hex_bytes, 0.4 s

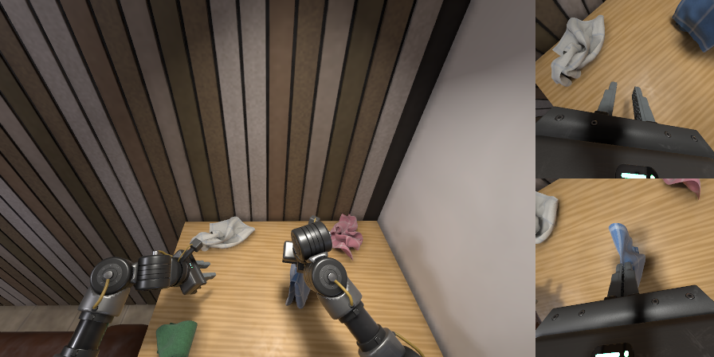R 96 633 398, -1 95 32, 99 4 -12, 2. L -183 671 396, 39 78 49, 57 21 -79, 28. Base. Head 0 38. Camera 1610, 0 62 79, 100 0 0

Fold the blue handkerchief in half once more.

8498C77B080E87CAD0FFF800800800800800800BE2800800800800800
